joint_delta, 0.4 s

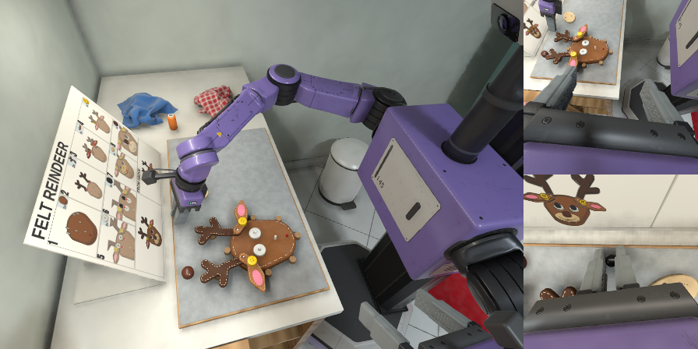R joints 98 25 83 76 61 84 13, 651 -84 29, 35 10 -93, 27 -96 0, 17. L joints 147 110 74 133 111 103 -79, 302 254 239, 17 -82 -55, -98 -9 -18, 94. Torso joints 584. Base. Camera 539 332 661, -15 -63 -76, -98 17 6

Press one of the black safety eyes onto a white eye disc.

R547514525574514559469491 L501499501499501500501500 T499
